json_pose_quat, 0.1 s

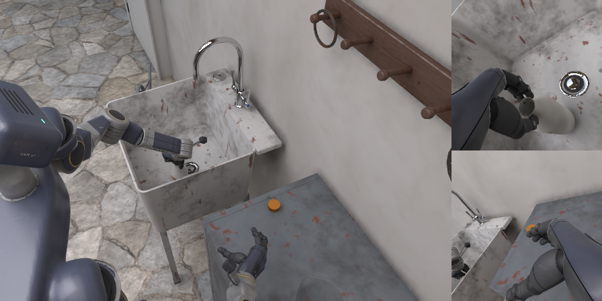R 441 -61 1024, -6 89 -45, 100 9 4, 94, tips 15 -7 124, 21 101 125, 4 101 125, -13 102 122, -28 101 104. L 436 523 735, 0 1 -100, 18 -98 -1, 27, tips 15 -27 124, 24 -69 125, 5 -69 126, -10 -43 56, -22 -42 50. Camera 212 -541 2002, 26 61 -75, 91 -41 -3
{"right": {"position": [0.441, -0.061, 1.024], "rotation": [0.377, -0.568, -0.634, -0.365], "gripper": 0.094, "thumb": [0.015, -0.007, 0.124], "index": [0.021, 0.101, 0.125], "middle": [0.004, 0.101, 0.125], "ring": [-0.013, 0.102, 0.122], "little": [-0.028, 0.101, 0.104]}, "left": {"position": [0.436, 0.523, 0.735], "rotation": [0.004, -0.996, -0.090, 0.001], "gripper": 0.027, "thumb": [0.015, -0.027, 0.124], "index": [0.024, -0.069, 0.125], "middle": [0.005, -0.069, 0.126], "ring": [-0.010, -0.043, 0.056], "little": [-0.022, -0.042, 0.050]}}

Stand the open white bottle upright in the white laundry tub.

{"right": {"position": [0.442, -0.061, 1.024], "index": [0.021, 0.102, 0.125]}, "left": {"position": [0.437, 0.521, 0.732], "rotation": [0.001, -0.996, -0.089, 0.001], "gripper": 0.032, "thumb": [0.015, -0.024, 0.124], "index": [0.024, -0.072, 0.125], "middle": [0.005, -0.072, 0.126], "ring": [-0.011, -0.042, 0.056]}}
